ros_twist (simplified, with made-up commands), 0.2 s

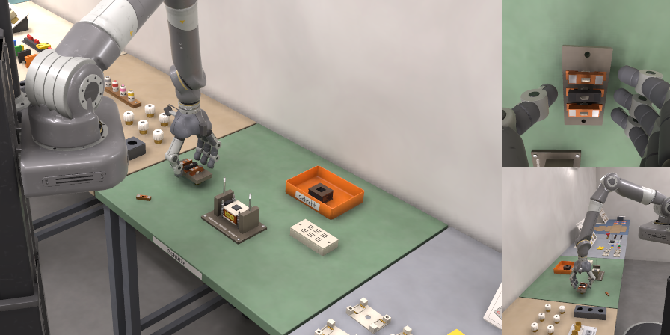R 387 441 56, 4 2 -100, 87 49 4, 71, tips 0 -48 176, 30 46 178, 0 46 178, -30 46 178. Base. Camera 62 -1297 1123, 24 82 -52, 97 -25 4

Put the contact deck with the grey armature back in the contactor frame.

twist: {linear: {x: 0.001, y: -0.002, z: -0.089}, angular: {x: 0.00, y: 0.00, z: 0.00}}
gripper: {position: 0.069}
thumb: {thumb_x: 0.000, thumb_y: 0.013, thumb_z: 0.000}
index: {index_x: 0.000, index_y: -0.009, index_z: 0.000}
middle: {middle_x: 0.000, middle_y: -0.011, middle_z: 0.000}
ring: {ring_x: 0.000, ring_y: -0.009, ring_z: 0.000}
cmd_vel: {linear: {x: 0.000, y: 0.000}, angular: {z: 0.00}}
